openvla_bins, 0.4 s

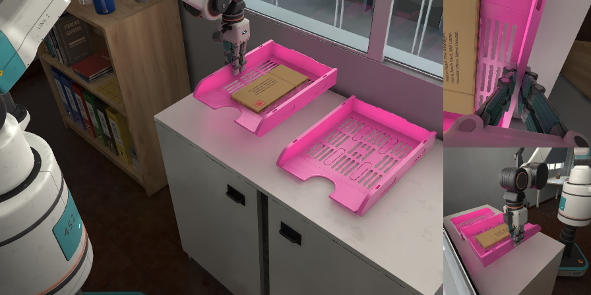R 44 -251 1455, 7 75 66, -69 -44 58, 10. Camera 894, -8 -74 -66

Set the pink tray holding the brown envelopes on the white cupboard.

100 132 177 128 128 128 0
